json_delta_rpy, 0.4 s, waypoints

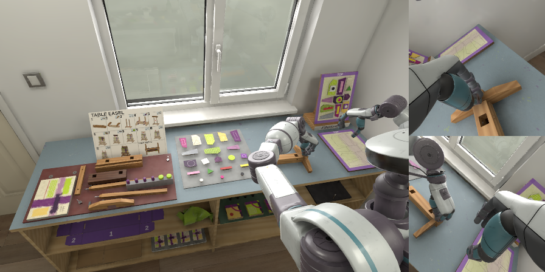R 575 -539 276, 0 0 -100, 100 5 0, 56, tips 21 20 153, 30 96 154, 6 97 154. L 669 -405 64, 0 0 -100, 23 97 1, 0, tips 20 -54 152, 30 -65 153, 6 -60 152. Base. Camera -36 579 1112, 68 -31 -67, -39 -92 2

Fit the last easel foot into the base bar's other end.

{"right": {"position": {"x": 0.8, "y": -1.1, "z": 0.9}, "rotation": {"roll": 0.0, "pitch": 0.0, "yaw": -0.3}, "grip": 0.48, "thumb": {"thumb_x": 0.0, "thumb_y": -1.0, "thumb_z": -0.2}, "index": {"index_x": 0.0, "index_y": -0.2, "index_z": 0.0}, "middle": {"middle_x": 0.0, "middle_y": 0.2, "middle_z": 0.0}}, "left": {"position": {"x": 6.5, "y": 40.7, "z": 60.0}, "rotation": {"roll": 0.1, "pitch": -0.6, "yaw": 6.3}, "grip": 0.17, "thumb": {"thumb_x": 1.2, "thumb_y": 19.2, "thumb_z": 0.7}, "index": {"index_x": 0.0, "index_y": -16.8, "index_z": 1.2}, "middle": {"middle_x": -0.6, "middle_y": -20.0, "middle_z": 2.1}}, "base": {"forward": -0.1, "left": -0.2, "turn_left": 0.0}}
